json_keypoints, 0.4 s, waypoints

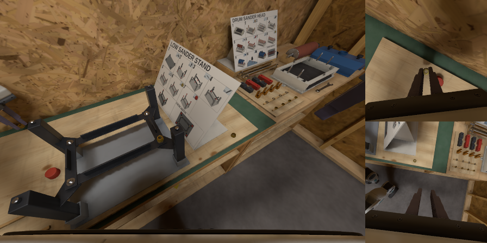R 366 -339 286, 23 -7 -97, 49 -85 18, 27. L 495 688 69, 9 19 -98, 92 -40 0, 16. Base. Head 0 50. Camera 147 0 504, 64 0 -77, 0 -100 0
{"right": {"points": [338.3, -330.7, 402.2, 354.6, -319.4, 281.5, 377.8, -359.5, 290.1]}, "left": {"points": [484.5, 665.2, 186.5, 511.4, 680.7, 69.2, 478.3, 695.2, 69.1]}, "base": [0.0, 0.0, 0.000], "head": [0.001, 0.873]}

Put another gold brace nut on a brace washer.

{"right": {"points": [338.5, -330.5, 402.2, 354.8, -319.2, 281.5, 378.0, -359.3, 290.1]}, "left": {"points": [450.1, 557.2, 259.7, 470.3, 576.8, 142.1, 441.9, 584.3, 142.1]}}
